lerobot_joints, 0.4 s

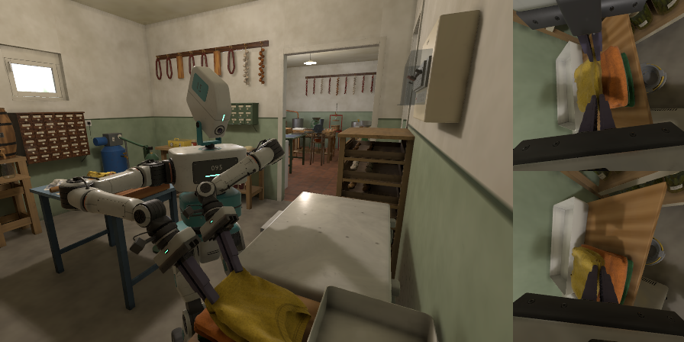R joints 94 54 -94 94 -95 44 98, 645 -203 950, 59 39 -71, -57 -41 -71, 6. L joints 110 -12 -113 81 -116 74 38, 578 -107 955, 76 5 -65, -57 -41 -71, 6. Torso joints 305. Base. Camera 1147 -348 1388, -85 46 -24, 48 88 -1
{"right_j1.pos": 93.6, "right_j2.pos": 53.7, "right_j3.pos": -94.4, "right_j4.pos": 93.5, "right_j5.pos": -94.6, "right_j6.pos": 43.7, "right_j7.pos": 97.7, "right_grip.pos": 5, "left_j1.pos": 110.4, "left_j2.pos": -12.3, "left_j3.pos": -113.1, "left_j4.pos": 80.7, "left_j5.pos": -116.4, "left_j6.pos": 74.1, "left_j7.pos": 37.6, "left_grip.pos": 5, "t1.pos": 305.2, "forward.pos": 0.0, "left.pos": 0.0, "turn_left.pos": 0.0}

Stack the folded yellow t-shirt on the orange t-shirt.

{"right_j1.pos": 93.5, "right_j2.pos": 54.0, "right_j3.pos": -94.4, "right_j4.pos": 93.8, "right_j5.pos": -94.5, "right_j6.pos": 43.8, "right_j7.pos": 97.6, "right_grip.pos": 5, "left_j1.pos": 110.3, "left_j2.pos": -12.5, "left_j3.pos": -113.1, "left_j4.pos": 80.7, "left_j5.pos": -116.4, "left_j6.pos": 74.2, "left_j7.pos": 37.7, "left_grip.pos": 5, "t1.pos": 305.2, "forward.pos": 0.0, "left.pos": 0.1, "turn_left.pos": 0.0}
